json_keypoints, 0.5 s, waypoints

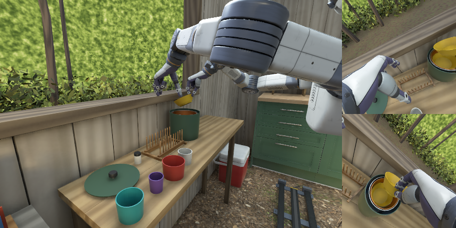R 644 -33 255, 15 1 -99, 99 8 15, 0, tips 15 43 124, 23 55 125, 7 55 125, -10 43 56, -22 42 51. L 632 210 284, 0 -25 -97, -100 0 0, 96, tips 15 9 124, 23 -102 125, 6 -102 125, -10 -40 66, -21 -39 60. Base. Camera 226 785 362, 55 -80 -24, -82 -57 0
{"right": {"points": [626.3, -34.2, 373.8, 634.1, -33.9, 253.6, 653.8, -32.3, 256.6], "thumb": [15.4, 43.2, 123.6], "index": [23.3, 55.4, 125.3], "middle": [7.1, 54.6, 125.0], "ring": [-10.0, 43.2, 55.7], "little": [-22.0, 41.7, 50.6]}, "left": {"points": [632.1, 240.1, 400.5, 573.6, 209.8, 284.7, 689.6, 209.4, 284.3], "thumb": [14.7, 8.8, 124.0], "index": [23.5, -102.5, 125.4], "middle": [6.0, -102.1, 125.5], "ring": [-9.8, -39.9, 66.2], "little": [-21.5, -38.9, 59.7]}, "base": [0.0, 0.0, 0.000]}

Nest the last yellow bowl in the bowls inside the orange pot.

{"right": {"points": [633.0, -33.6, 349.7, 635.3, -33.9, 229.4, 655.1, -32.3, 231.4], "thumb": [17.2, 59.7, 116.8], "index": [21.5, 46.1, 121.1], "middle": [5.4, 46.2, 121.0], "ring": [-10.3, 42.6, 56.0], "little": [-21.6, 41.7, 50.9]}, "left": {"points": [632.1, 240.1, 400.6, 573.8, 209.7, 284.7, 689.3, 209.3, 284.3], "thumb": [14.7, 8.5, 124.2], "index": [23.4, -102.6, 125.8], "middle": [6.0, -102.3, 125.5], "little": [-21.1, -39.3, 59.3]}}
